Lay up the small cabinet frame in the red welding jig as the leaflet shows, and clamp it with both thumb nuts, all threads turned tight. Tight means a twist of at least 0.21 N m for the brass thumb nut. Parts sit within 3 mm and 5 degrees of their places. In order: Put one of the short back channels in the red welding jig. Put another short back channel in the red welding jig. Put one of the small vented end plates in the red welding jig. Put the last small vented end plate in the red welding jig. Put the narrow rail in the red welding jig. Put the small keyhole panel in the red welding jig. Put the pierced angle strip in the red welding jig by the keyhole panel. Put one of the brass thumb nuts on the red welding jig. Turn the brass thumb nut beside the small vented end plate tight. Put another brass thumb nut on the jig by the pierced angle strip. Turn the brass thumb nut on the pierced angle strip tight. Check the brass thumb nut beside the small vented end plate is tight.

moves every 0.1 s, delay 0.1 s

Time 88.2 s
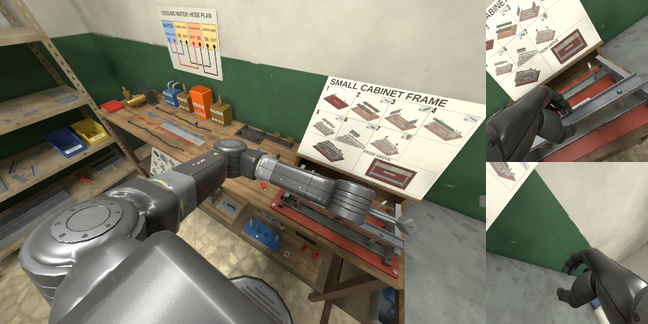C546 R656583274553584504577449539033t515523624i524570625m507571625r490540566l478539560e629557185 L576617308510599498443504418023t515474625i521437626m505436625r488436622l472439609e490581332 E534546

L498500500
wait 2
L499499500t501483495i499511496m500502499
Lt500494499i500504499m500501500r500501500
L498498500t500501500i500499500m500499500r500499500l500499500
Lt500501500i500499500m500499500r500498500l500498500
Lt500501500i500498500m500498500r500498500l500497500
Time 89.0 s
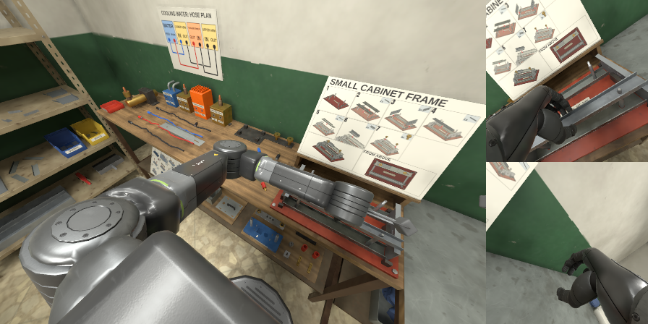C546 R656583274553584504577449539033t515523624i524570625m507571625r490540566l478539560e629557185 L576618308511599498443504418025t515475625i521436626m505435626r488435622l472439609e490582331 E534546

Lt500502500i500498500m500497500r500497500l500497500
Lt500505500i500493500m500494500r500493500l500493500
Lt500509500i500489500m500490500r500489499l499485500
Lt500512500i500486500m500486500r500486499l499483500
Lt500514500i500484500m499484500r500484499l500481499
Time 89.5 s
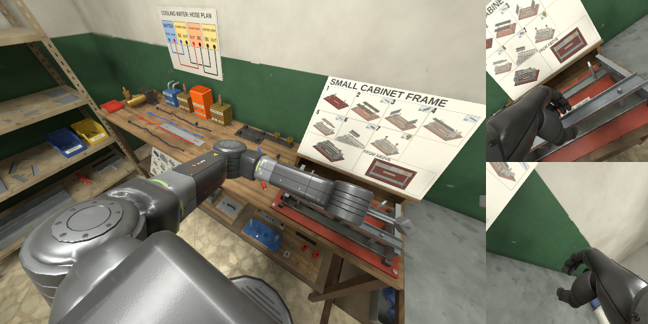C546 R656583274553584504577449539033t515523624i524570625m507571625r490540566l478539560e629557185 L576618308511599498443504418039t515481625i521427626m505428626r488427622l472429610e490582332 E534546

L499499499t500512500i500486500m499486500r500486500l501486498
Lt500508499i500492499
hold
hold
hold
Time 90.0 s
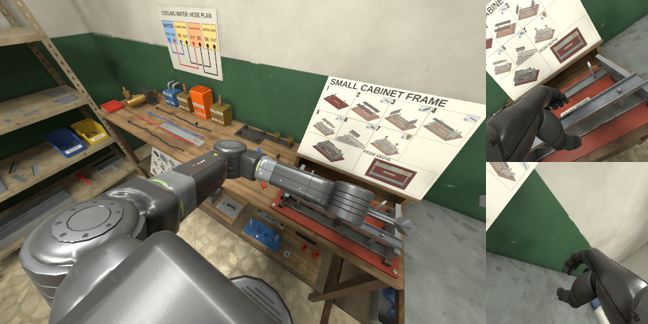C546 R656583274553584504577449539033t515523624i524570625m507571625r490540566l478539560e629557185 L576618308510599498443504418073t515497624i521410625m504409626r488409622l472409608e490582331 E534546

hold
L499497500
L499490500
L498482501501500499500
L492475505503500497500e498486507
L484472511506499496500
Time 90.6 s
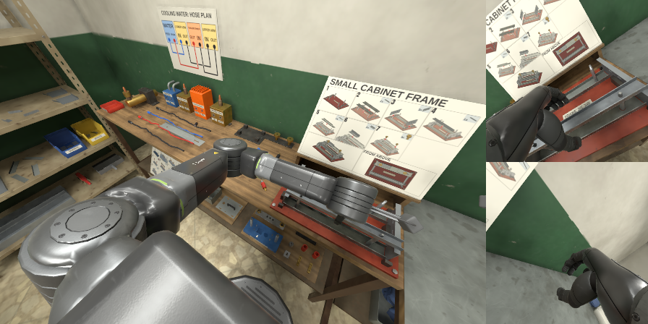C546 R656583274553584504577449539033t515523624i524570625m507571625r490540566l478539560e629557185 L575613308511599499443506418073t515497624i521409625m504409626r488409622l472408608e491580332 E534546

L473474522510498494500
L464481530512499492500
L457489536513499492500e447494517
L456494538512499492500e442494514
L457497538510499493500e440494509
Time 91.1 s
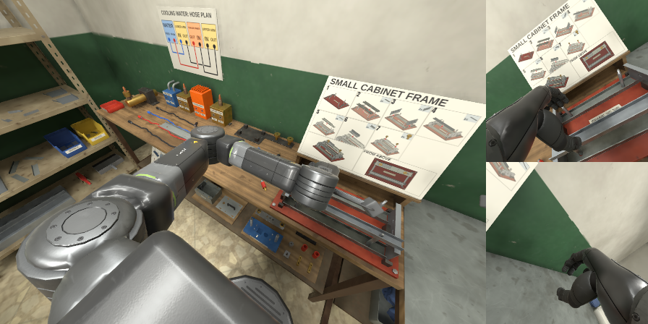C546 R656583274553584504577449539033t515523624i524570625m507571625r490540566l478539560e629557185 L560604322523596518447527420073t515497624i521409625m504409626r488408622l472408608e475575339 E534546

L458500537509499495500e438496505
L457500538507499496500e435493500
L457502538506499496500e436492494
L457503539e435489490
L458504539502499499500e440486487
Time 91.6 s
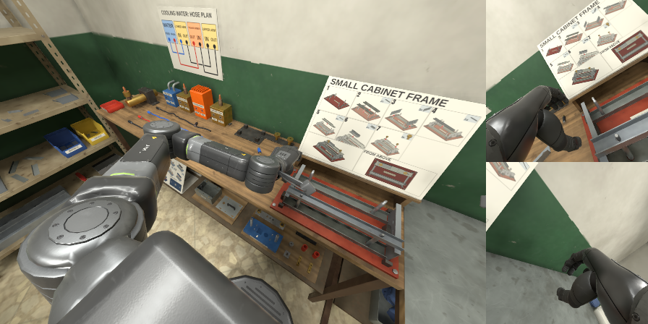C546 R657583274553584504577449539033t515523624i524570625m507571625r490540566l478539560e630557185 L540604342531590531451542424073t515497624i521409625m504409626r488408622l472408608e443572341 E534546

L458505540500499500500
L459506540498500502500
L459507540496500503500
L460507540494500504500
L461509539492500505500
